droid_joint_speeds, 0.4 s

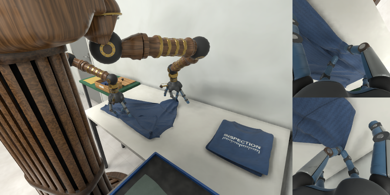R joints 54 85 -119 87 76 -57 67, 724 -423 65, 13 -7 -99, 89 -44 14, 0, tips 0 -8 180, 115 0 177, 0 11 180, -127 0 173. L joints 25 74 -119 118 60 -73 75, 445 -4 55, 1 -1 -100, -90 44 -1, 38, tips 0 28 179, 146 0 157, 0 -30 179, -146 0 158. Torso joints 440. Base. Camera -422 -579 694, 83 31 -47, 31 -95 -8

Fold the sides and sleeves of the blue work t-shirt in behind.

[0.00, 0.00, 0.00, 0.00, 0.00, 0.00, 0.00, 1.00, 0.000, 0.000, 0.000, 0.000, 0.000, 0.000, 0.000, 0.000, 0.000, 0.000, 0.000, 0.000, -0.01, 0.08, 0.10, 0.03, 0.04, -0.02, 0.00, 0.82, 0.000, 0.000, 0.000, 0.000, 0.000, 0.000, 0.000, 0.002, -0.001, 0.000, 0.000, 0.000, 0.001, 0.000, 0.000, 0.000]
